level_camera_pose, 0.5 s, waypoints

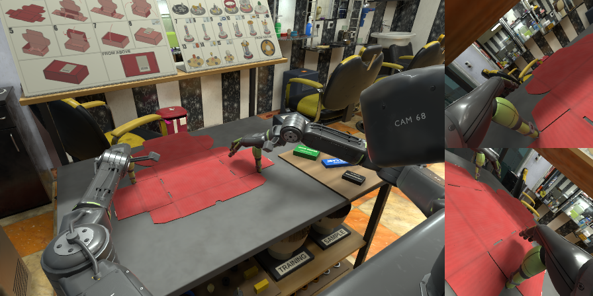R 63 479 751, -21 96 16, -77 -27 58, 96, tips 10 -10 123, 21 106 124, 4 106 125, -13 107 122, -28 104 102. L -331 465 722, -16 88 45, 28 48 -83, 96, tips 24 11 124, 21 -106 124, 4 -106 125, -13 -107 122, -28 -104 102. Base. Camera 1366, -2 49 87, 100 3 0
R516620438479596516423473558096t500500500i500500500m500500500r500500500l500500500 L417616431484588545528548417096t500500500i500500500m500500500r500500500l500500500 B500500500

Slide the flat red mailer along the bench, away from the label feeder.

R519621429478596517424472558096t508502502 L422619424484588546528548417096t501502499
